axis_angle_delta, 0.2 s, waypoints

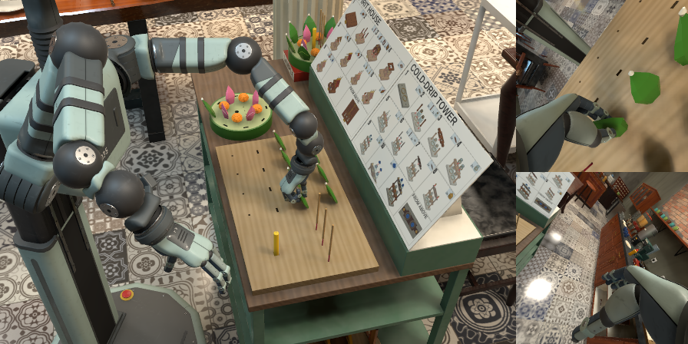R 443 -331 438, 0 0 -100, 100 0 0, 81, tips 13 -10 103, 18 89 104, 3 90 105, -11 90 102. L 520 247 62, 37 18 -91, 81 41 41, 7, tips 12 -28 105, 20 -47 106, 6 -49 105, -8 -34 55. Base. Camera 695 -876 1214, -19 71 -68, 97 24 -2

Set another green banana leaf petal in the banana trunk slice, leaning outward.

right rotation: -1.00 -0.06 0.05 0.1
left position: 0.0 0.0 1.7; gripper: 0.0; thumb: 0.1 -0.4 -0.1; index: 0.0 0.2 0.0; middle: 0.0 0.0 0.0; ring: 0.0 0.0 -0.2
base: 0.0 0.0 0.0
